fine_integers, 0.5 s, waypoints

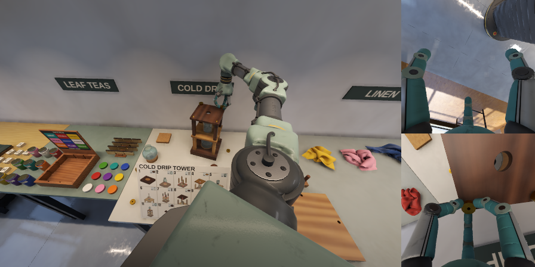R 344 -732 338, 0 0 -100, 90 -43 0, 22, tips 0 -18 146, 17 9 146, -16 10 146. L 95 538 451, 0 0 -100, 0 -100 0, 142, tips 0 82 147, 71 -41 147, -71 -41 147. Base. Head -57 43. Camera 70 -71 774, 40 -61 -69, -84 -55 0
34396,-73215,33833,26594,16698,23,2177,0,-1828,14621,1710,948,14593,-1624,952,14608,9470,53780,45084,-31402,6,48,14210,0,8200,14657,7107,-4107,14653,-7111,-4100,14653,0,0,0,-9905,7546

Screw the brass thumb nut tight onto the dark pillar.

34387,-73179,33827,31199,-3694,-21,727,0,-1014,14284,716,518,14169,-748,342,14163,9474,53781,45080,-31401,7,55,14210,0,8202,14656,7109,-4108,14652,-7113,-4101,14652,6,6,-3,-9897,7547
